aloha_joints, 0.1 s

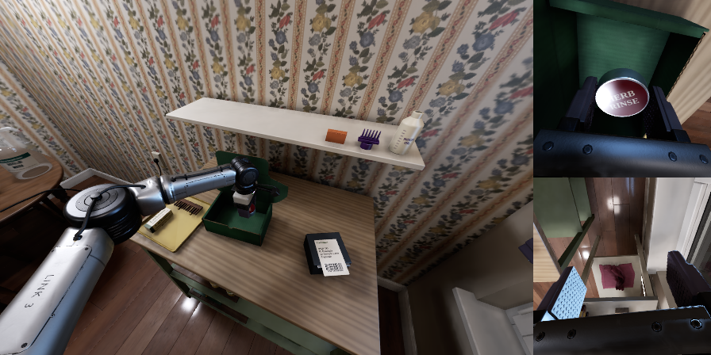R joints 98 61 -85 69 89 -102 8, 564 -535 261, 0 0 -100, 0 -100 0, 94. L joints 91 30 -99 74 93 -83 -48, 634 198 121, 0 0 -100, -100 4 0, 54. Torso joints 356. Base. Camera 242 22 634, 73 19 -65, 26 -97 0
[1.588, 0.530, -1.721, 1.295, 1.622, -1.441, -0.846, 0.58, 1.709, 1.071, -1.487, 1.208, 1.560, -1.786, 0.140, 1.00, 0.356, 0.000, 0.000, 0.000]

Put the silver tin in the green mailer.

[1.569, 0.527, -1.723, 1.287, 1.611, -1.425, -0.848, 0.52, 1.709, 1.071, -1.487, 1.208, 1.560, -1.786, 0.140, 1.00, 0.356, 0.000, 0.000, 0.000]
